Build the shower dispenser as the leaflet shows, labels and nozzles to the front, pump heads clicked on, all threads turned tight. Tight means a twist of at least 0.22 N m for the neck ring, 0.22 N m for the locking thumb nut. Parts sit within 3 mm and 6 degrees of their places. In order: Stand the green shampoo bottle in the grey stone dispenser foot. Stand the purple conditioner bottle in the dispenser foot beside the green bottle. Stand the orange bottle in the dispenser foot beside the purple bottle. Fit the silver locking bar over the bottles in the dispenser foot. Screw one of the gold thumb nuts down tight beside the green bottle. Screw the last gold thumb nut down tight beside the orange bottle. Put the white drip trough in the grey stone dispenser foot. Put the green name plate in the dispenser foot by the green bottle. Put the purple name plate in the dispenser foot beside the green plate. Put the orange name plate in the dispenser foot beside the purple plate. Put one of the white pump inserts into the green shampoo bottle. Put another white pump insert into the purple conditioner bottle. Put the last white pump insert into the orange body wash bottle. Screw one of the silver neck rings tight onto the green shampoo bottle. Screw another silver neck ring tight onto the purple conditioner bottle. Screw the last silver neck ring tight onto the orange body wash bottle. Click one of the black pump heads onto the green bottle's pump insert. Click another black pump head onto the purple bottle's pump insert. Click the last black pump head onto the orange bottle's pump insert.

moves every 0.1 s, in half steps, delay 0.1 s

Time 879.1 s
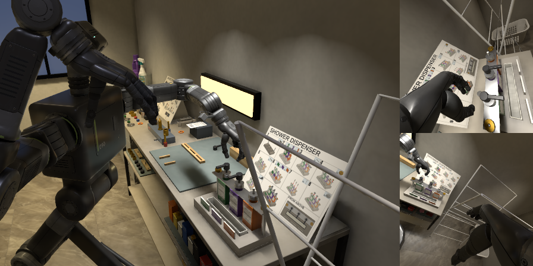C522 R461548386500600500597500525096t515488623i521606624m504606625r487607622l472604602e410565352 L528631512499600496409500541034t515477624i524429625m506429625r490460566l478461560e475584598

L492520576502462500500
L493522574502464502500
L493520572502464502500
L493520574502462502500
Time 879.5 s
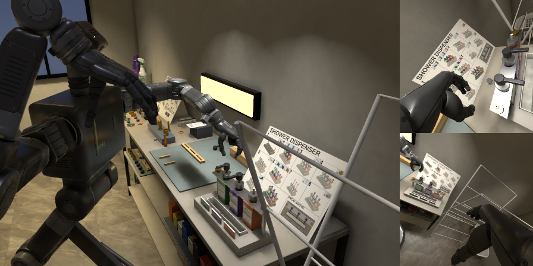C522 R461548386500600500597500525096t515488623i521606624m504606625r487607622l472604602e410565352 L527636528499600497401499515034t515477624i524429625m506429625r490460566l478461560e467585605

L493520572502464500500
L493522572502464500500
L493522574502462502500e467492524
L492522576502462502500
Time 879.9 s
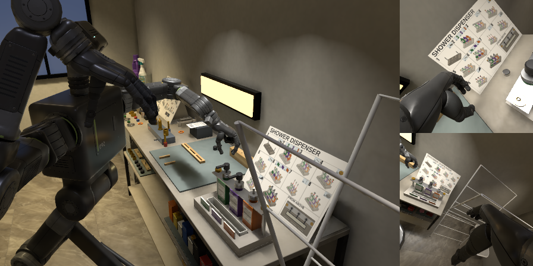C522 R461548386500600500597500525096t515488623i521606624m504606625r487607622l472604602e410565352 L525641544499600497401499487034t515477624i524429625m506429625r490460566l478461560e460585610

L493520574502462500500
L493520574502464500500
L493520574502464500500
L493520572500462502500
